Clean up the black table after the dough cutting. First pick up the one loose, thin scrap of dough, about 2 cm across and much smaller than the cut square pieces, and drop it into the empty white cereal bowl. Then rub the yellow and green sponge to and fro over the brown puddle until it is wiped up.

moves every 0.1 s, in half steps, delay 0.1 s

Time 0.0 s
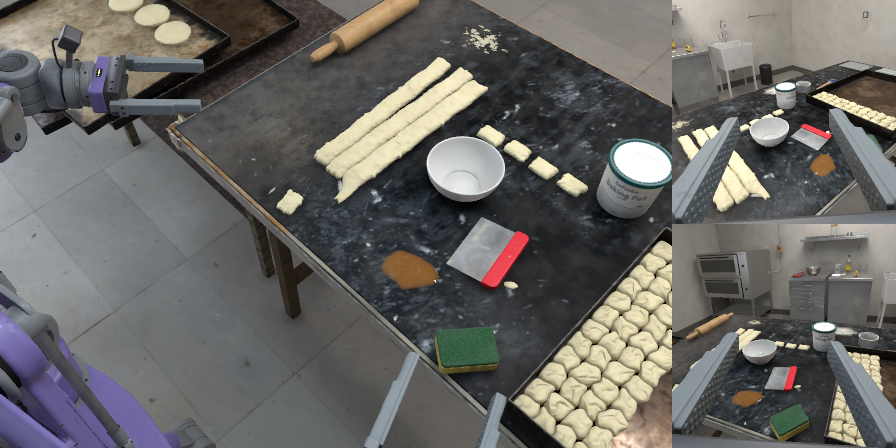C554 R526647311541507591590515458080e413632309 L447649423599513510510496401080e363638315

hold
L512508497499502502500
L533522492500504504500
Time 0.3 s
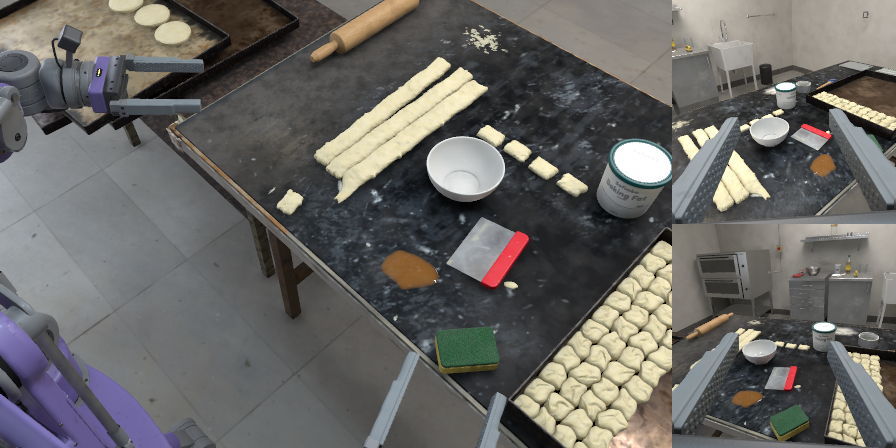C554 R526647311541507591590515458080e413632309 L448649423599514509510496401080e362638316

L555536487500506509500
L574548481501510512500
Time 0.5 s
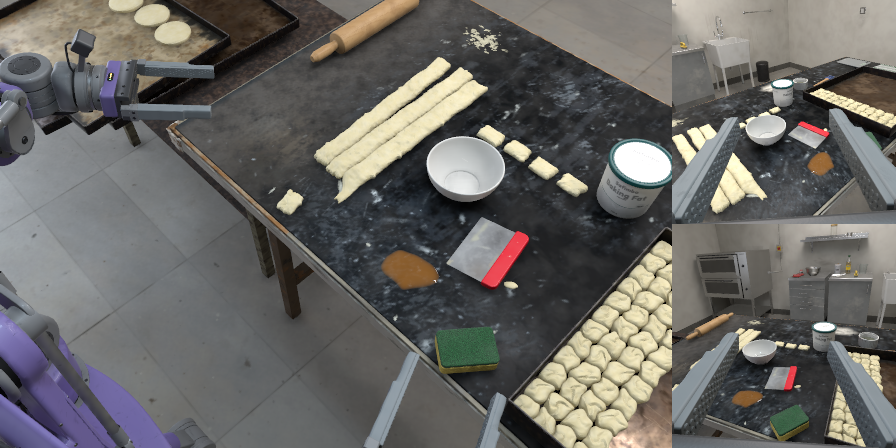C554 R526647311541507591590515458080e413632309 L454653421598517507508496400080e358637319

L582556478500512513500
L584558479499510515500
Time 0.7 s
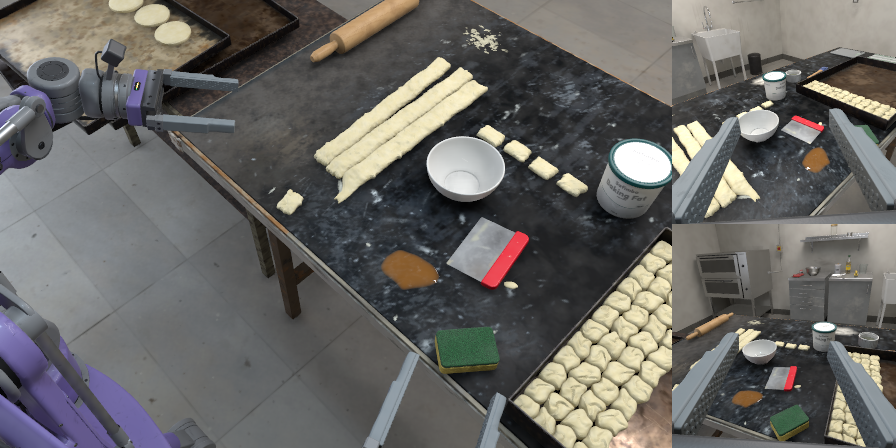C554 R526647311541507591590515458080e413632309 L463659419598521502503496400080e355634326

L585558477501510516500
L585558477502512514500
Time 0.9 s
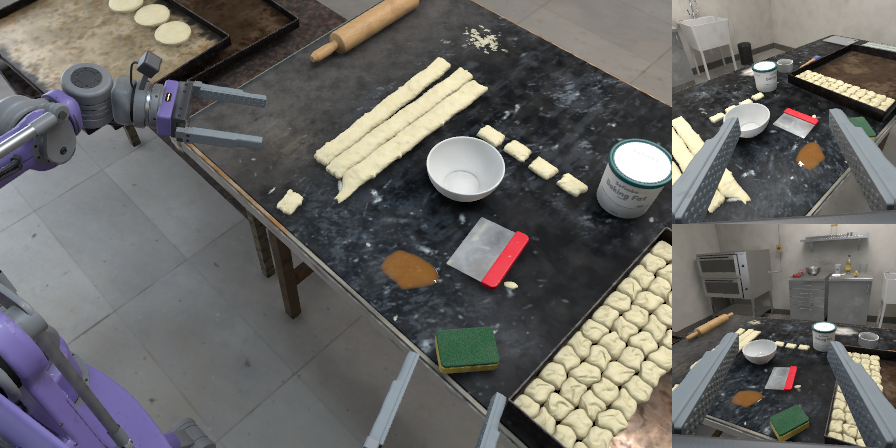C554 R526647311541507591590515458080e413632309 L473666416596527499499497400080e354632333

L587558478502512514500
L586558480502512514500
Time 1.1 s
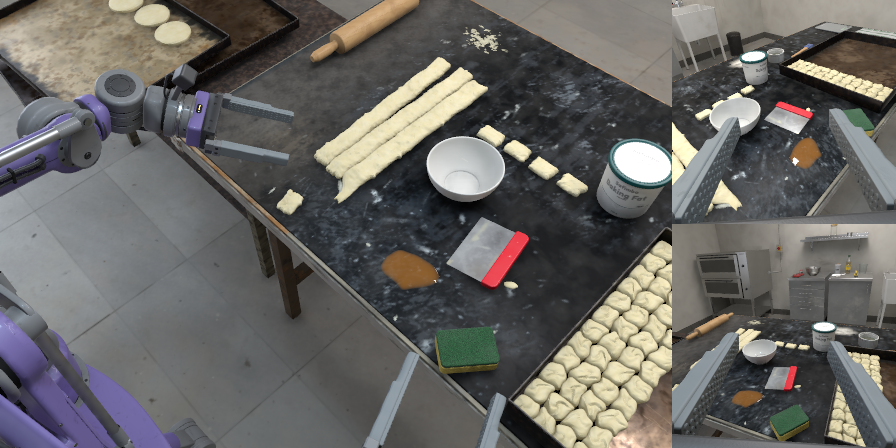C554 R526647311541507591590515458080e413632309 L482672414595532494495497400080e356630341

L584556479502512514500
L584556479502512514460
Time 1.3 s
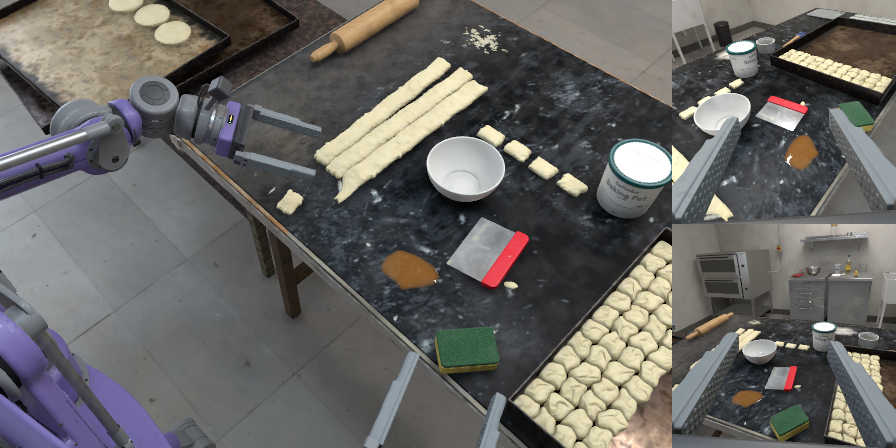C554 R526647311541507591590515458080e413632309 L492678412592537490490497400080e361629349

L585556477502510514460
L584558479504510515460
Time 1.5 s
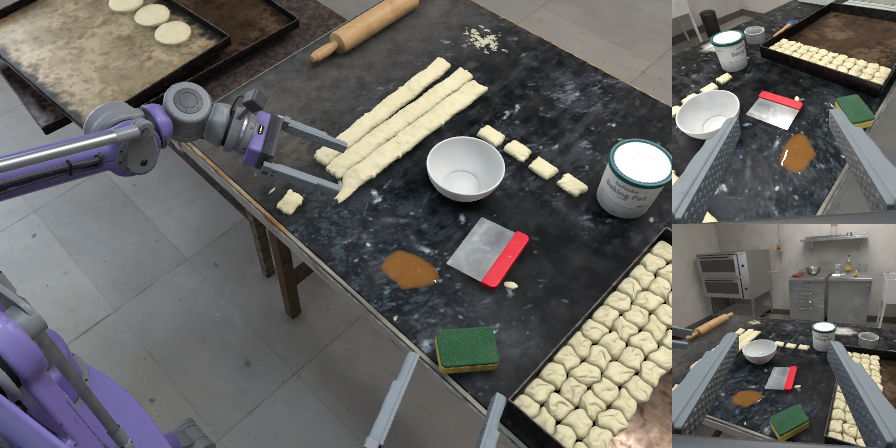C554 R526647311541507591590515458080e413632309 L502685409590542487486498401069e367629356

L582556478505512513460
L582556478503512512500
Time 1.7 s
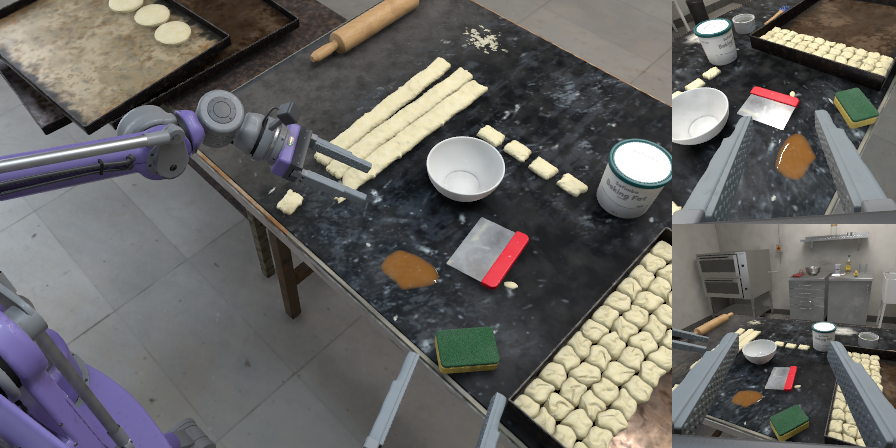C554 R526647311541507591590515458080e413632309 L513693406586548482481498402036e375630362

L584556479505512513500
L584556479505512513500
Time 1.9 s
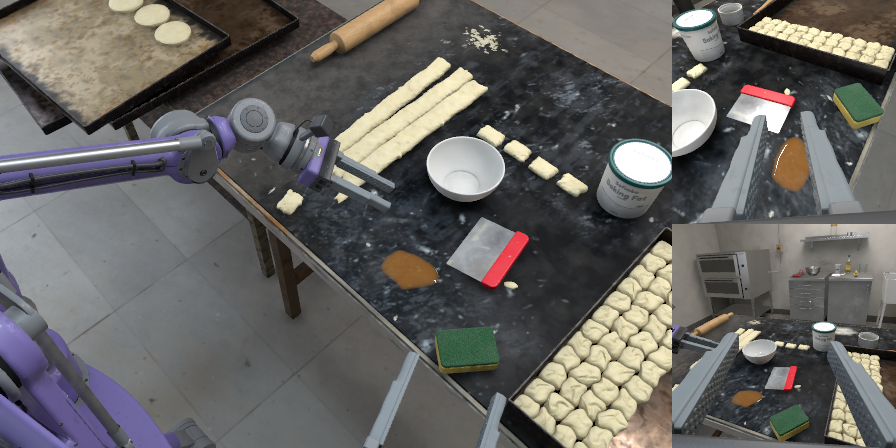C554 R526647311541507591590515458080e413632309 L520698405584551480478499403029e384632367

L582556478505512513500
L582556478505510513500
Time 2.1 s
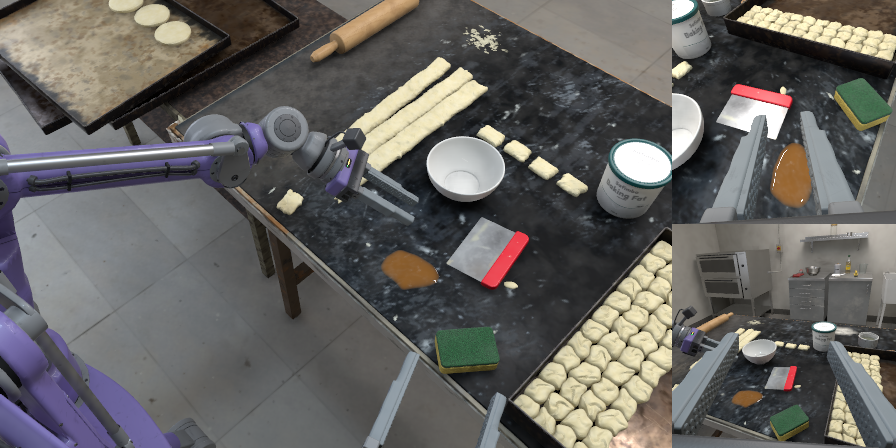C554 R526647311541507591590515458080e413632309 L530704402580556477473499404029e393635371

L584556479505510513500
L583556480505512513500
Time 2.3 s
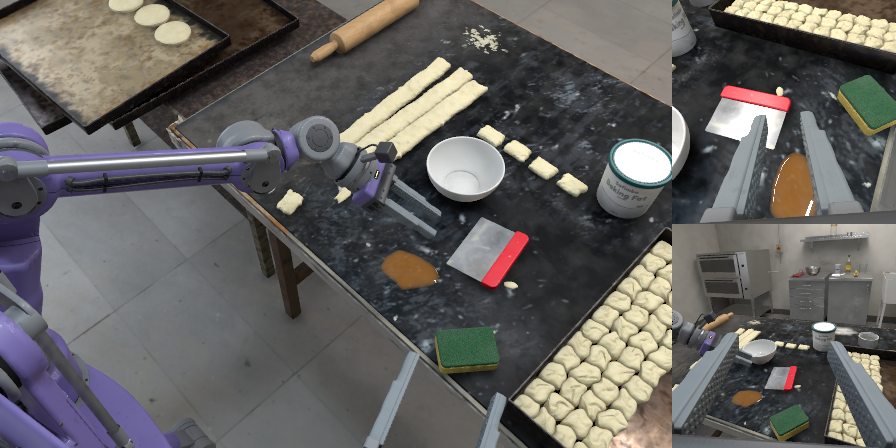C554 R526647311541507591590515458080e413632309 L539710400576560475469499405029e403640374

L583556480505512513500
L581556480505512512500
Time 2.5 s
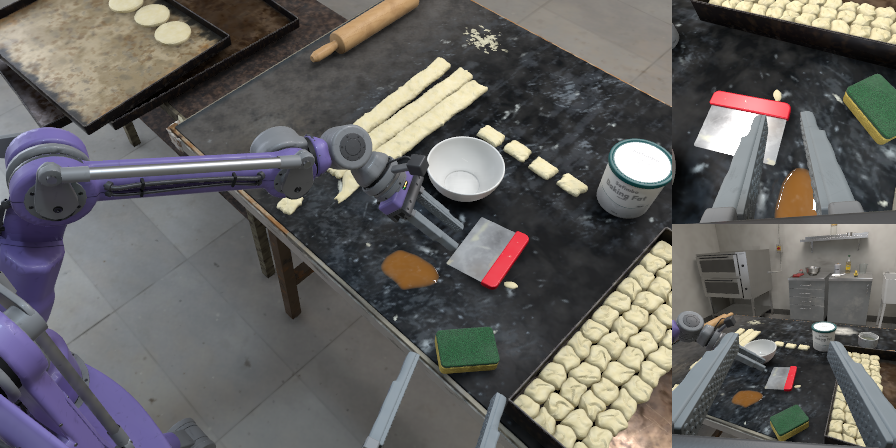C554 R526647311541507591590515458080e413632309 L551718397570565472464499407029e412646377

L582554478507512512500
L582554478507512512500
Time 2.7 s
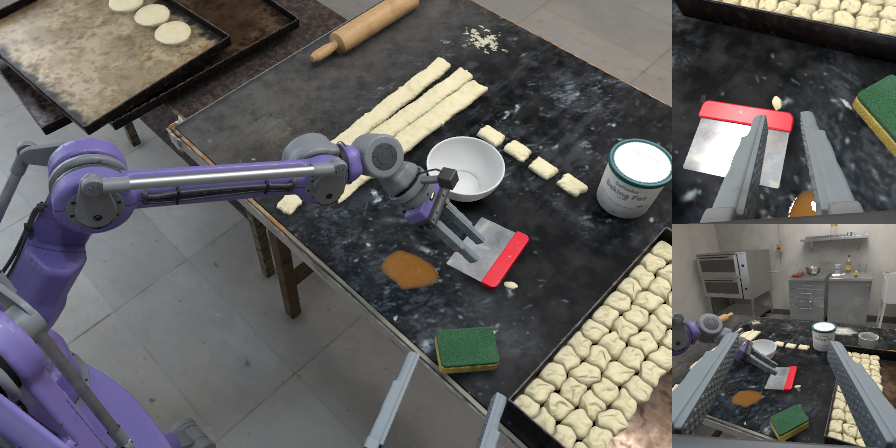C554 R526647311541507591590515458080e413632309 L558723395567569471460500408029e422654378

L571548483506508510500
L555538487504506506500
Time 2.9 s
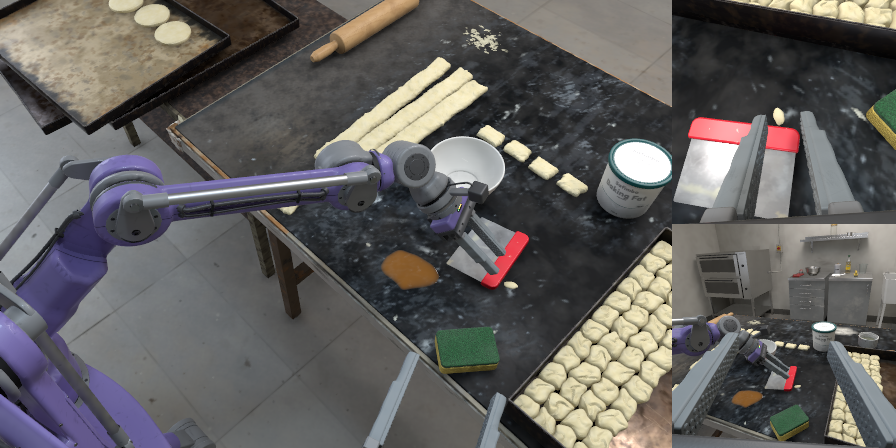C554 R526647311541507591590515458080e413632309 L566728393563572470457500410029e430663379

L535522493503504504500
L513508495
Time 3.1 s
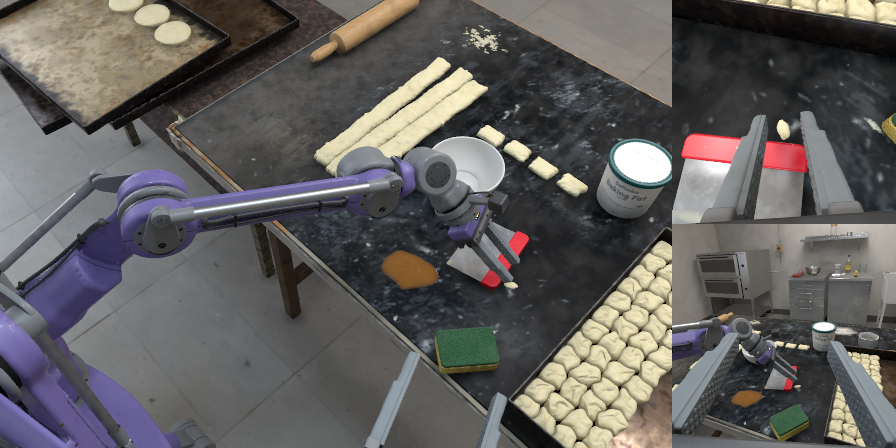C554 R526647311541507591590515458080e413632309 L570731393561573470455500411029e434670379

hold
L497500501500500500500
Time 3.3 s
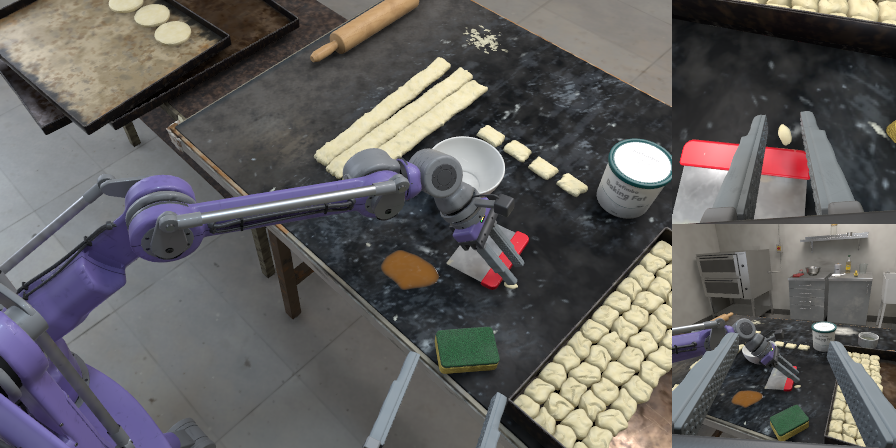C554 R526647311541507591590515458080e413632309 L571731392561574470455500411029e435670379

hold
hold
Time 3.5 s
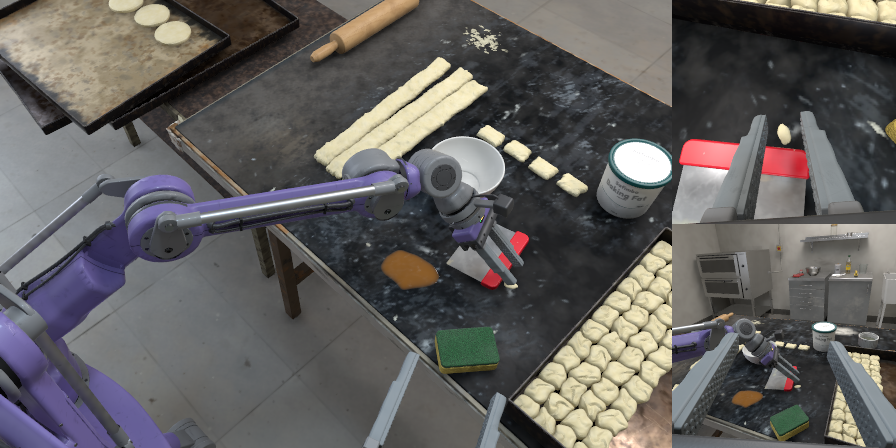C554 R526647311541507591590515458080e413632309 L570731392561574470455500411029e435670379

hold
L504520500
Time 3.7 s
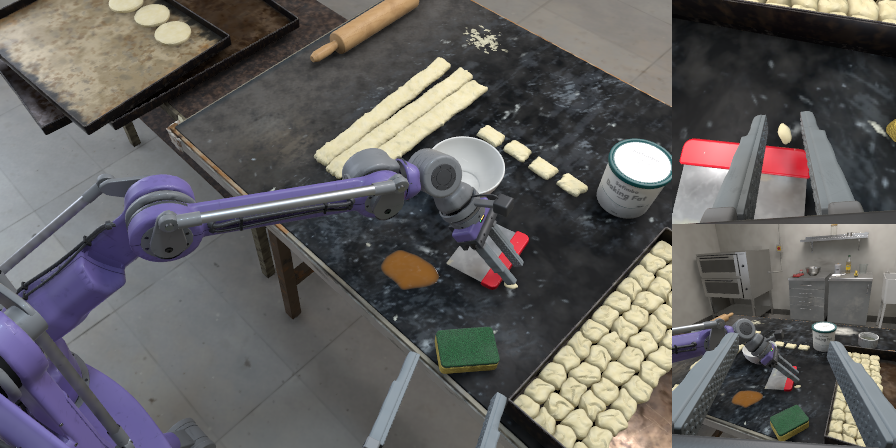C554 R526647311541507591590515458080e413632309 L570731392561574470455500411029e435670379

L507540499
L507544499
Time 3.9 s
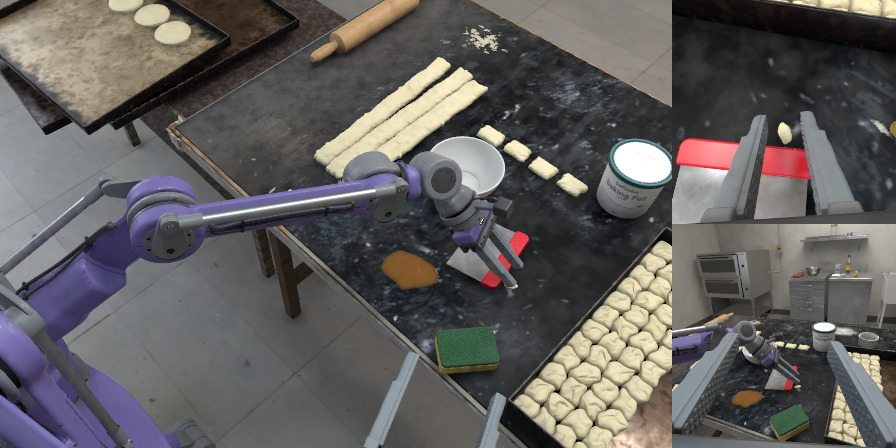C554 R526647311541507591590515458080e413632309 L571736392561574470455500411029e436672379

L503538499
L500524500
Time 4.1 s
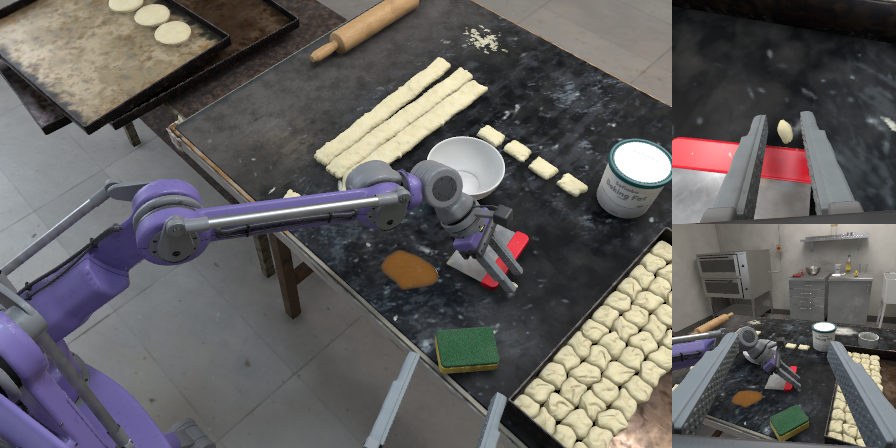C554 R526647311541507591590515458080e413632309 L572740392561574470455500411029e437673380

L500512500
L500506500
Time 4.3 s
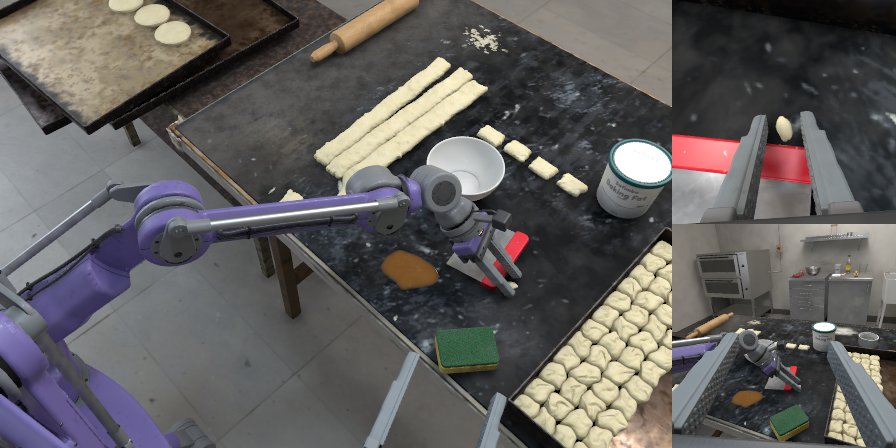C554 R526647311541507591590515458080e413632309 L572741392561573470455500411029e437674380

hold
L500504500500500500479
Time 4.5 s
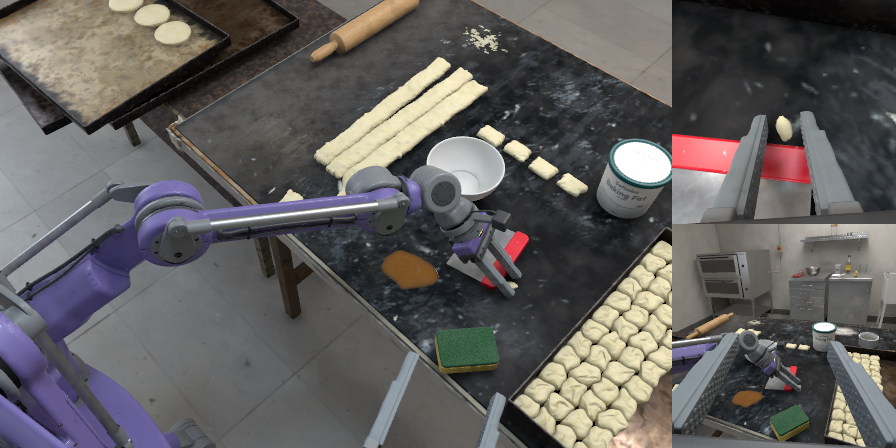C554 R526647311541507591590515458080e413632309 L572741392561573470455500411029e437674380

hold
hold
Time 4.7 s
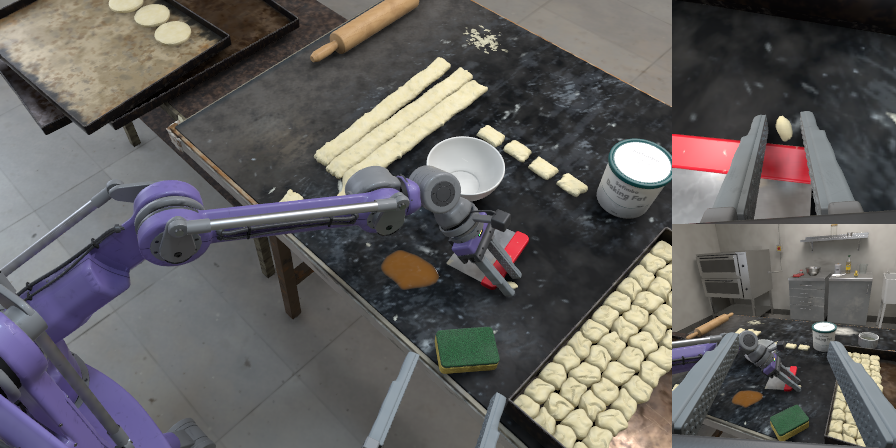C554 R526647311541507591590515458080e413632309 L571741392561573470455500411022e437674380

hold
hold
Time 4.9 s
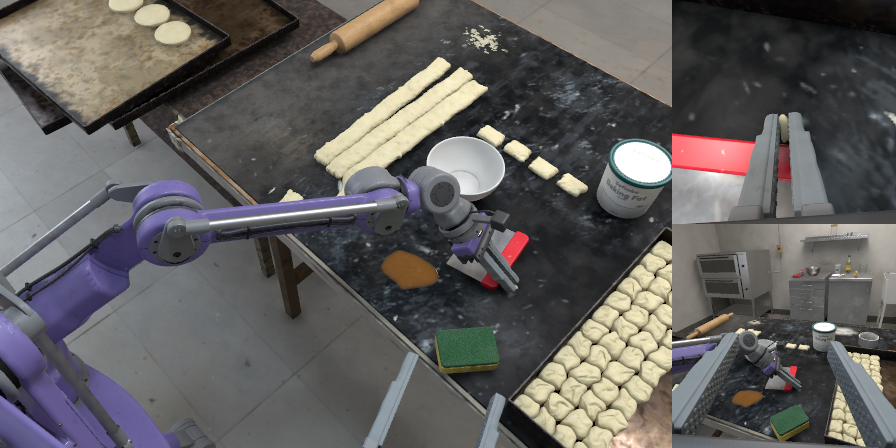C554 R526647311541507591590515458080e413632309 L571741392561573470455500411007e437674380

hold
L503492504
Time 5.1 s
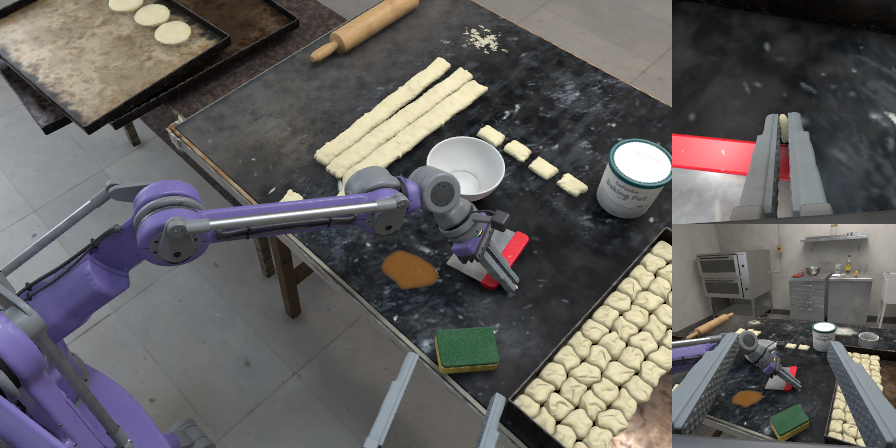C554 R526647311541507591590515458080e413632309 L571741392561573470455500411006e437674380

L502468505
L497452512500498500500
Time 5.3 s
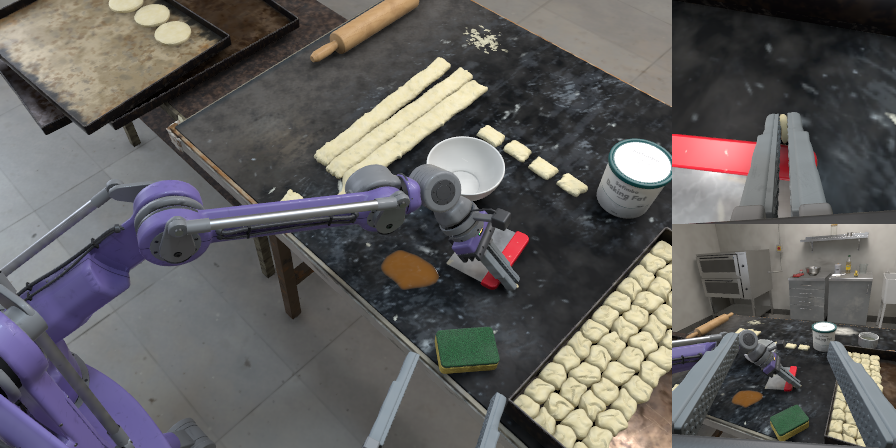C554 R526647312541507591590515458080e413632309 L572738393561573470455500411006e436673380

L493448523500494500500
L492460525500492500500
